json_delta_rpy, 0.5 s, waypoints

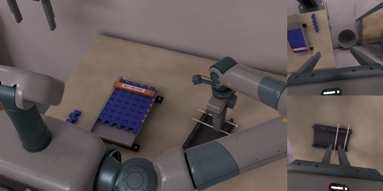R 511 -322 65, 0 0 -100, 99 -16 0, 24. L 548 358 311, 0 0 -100, 0 100 0, 128. Base. Camera -318 -479 1215, 57 30 -76, 38 -92 -8

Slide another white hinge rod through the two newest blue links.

{"right": {"position": {"x": -0.2, "y": -0.1, "z": -28.9}}, "left": {"position": {"x": 0.1, "y": -0.1, "z": 0.0}}}
